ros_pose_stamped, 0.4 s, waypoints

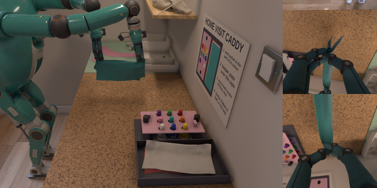R 699 -244 996, 19 5 -98, 1 100 5, 0, tips 0 -5 141, 12 -8 142, -12 7 145. L 506 -237 997, 10 -16 -98, 2 99 -16, 0, tips 0 -11 140, 12 -17 145, -12 -11 143. Base. Camera 637 -1259 1411, 6 85 -52, 100 -5 3
right_pose: {position: {x: 0.6988, y: -0.2439, z: 0.9956}, orientation: {x: 0.005, y: 0.995, z: 0.027, w: 0.093}}
right_gripper: {position: 0.0000}
right_thumb: {thumb_x: 0.0000, thumb_y: -0.0049, thumb_z: 0.1408}
right_index: {index_x: 0.0115, index_y: -0.0077, index_z: 0.1423}
right_middle: {middle_x: -0.0115, middle_y: 0.0071, middle_z: 0.1445}
left_pose: {position: {x: 0.5061, y: -0.2368, z: 0.9966}, orientation: {x: 0.005, y: 0.995, z: -0.080, w: 0.052}}
left_gripper: {position: 0.0000}
left_thumb: {thumb_x: 0.0000, thumb_y: -0.0107, thumb_z: 0.1398}
left_index: {index_x: 0.0115, index_y: -0.0166, index_z: 0.1447}
left_middle: {middle_x: -0.0115, middle_y: -0.0115, middle_z: 0.1432}
base: {forward: 0.0000, left: 0.0000, turn_left: 0.000}

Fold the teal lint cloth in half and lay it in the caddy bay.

right_pose: {position: {x: 0.6801, y: -0.2436, z: 0.9953}, orientation: {x: 0.005, y: 0.995, z: 0.026, w: 0.095}}
right_thumb: {thumb_x: 0.0000, thumb_y: 0.0136, thumb_z: 0.1296}
right_index: {index_x: 0.0115, index_y: -0.0218, index_z: 0.1330}
right_middle: {middle_x: -0.0115, middle_y: -0.0109, middle_z: 0.1354}
left_pose: {position: {x: 0.4894, y: -0.2376, z: 0.9907}, orientation: {x: 0.006, y: 0.996, z: -0.076, w: 0.053}}
left_thumb: {thumb_x: 0.0000, thumb_y: -0.0257, thumb_z: 0.1273}
left_index: {index_x: 0.0115, index_y: -0.0012, index_z: 0.1379}
left_middle: {middle_x: -0.0115, middle_y: 0.0026, middle_z: 0.1368}
base: {forward: -0.0001, left: 0.0002, turn_left: 0.000}
